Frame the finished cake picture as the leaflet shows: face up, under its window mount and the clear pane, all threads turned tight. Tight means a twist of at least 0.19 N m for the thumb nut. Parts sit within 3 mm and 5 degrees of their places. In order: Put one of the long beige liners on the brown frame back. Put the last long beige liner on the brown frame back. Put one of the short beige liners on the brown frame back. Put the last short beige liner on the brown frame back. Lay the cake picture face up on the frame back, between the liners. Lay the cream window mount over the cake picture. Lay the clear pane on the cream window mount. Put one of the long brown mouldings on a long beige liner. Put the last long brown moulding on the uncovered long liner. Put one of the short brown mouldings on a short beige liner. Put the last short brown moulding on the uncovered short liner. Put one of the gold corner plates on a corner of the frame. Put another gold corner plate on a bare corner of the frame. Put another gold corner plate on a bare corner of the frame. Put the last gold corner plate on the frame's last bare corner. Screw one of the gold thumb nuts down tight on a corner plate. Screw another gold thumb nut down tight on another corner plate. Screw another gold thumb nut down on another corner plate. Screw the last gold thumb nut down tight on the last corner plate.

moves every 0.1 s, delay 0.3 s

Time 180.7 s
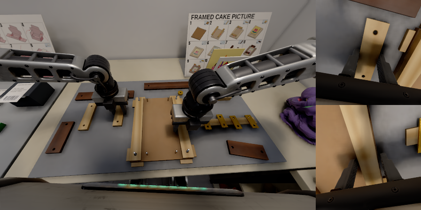C553 R525594292495600499600505506048e597518295 L460597313500600499600501505035e394524290 E502553

R511472500500511500500 L510471503500491500500
R513482500500516499500 L511486504500485500500
R514487501500518499500 L513496505500482500500
R516488501500518500500 L515498506500481500500
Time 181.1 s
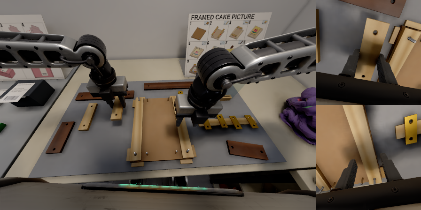C553 R527582293495600500600505500048e600513292 L462584314500600500600500509035e395519290 E502553

R517489500500518500500 L517499506500481500500
R517489500499518499500 L518500506500481500500
R517489499499518499500 L517500506500481500500
R517489499500518499500e513494483 L517500506501482500500
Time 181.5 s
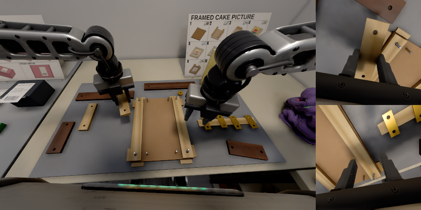C553 R533576293495600501596505473048e606510286 L468582317500600500593501536035e400517294 E502553

R517489498500517499500e514493482 L518500506501482500500
R517488498500517499500 L518500507500481499500
R517488497499518500500 L517500507500481499500
R517489497499518500500 L517500506500481500500e517496508
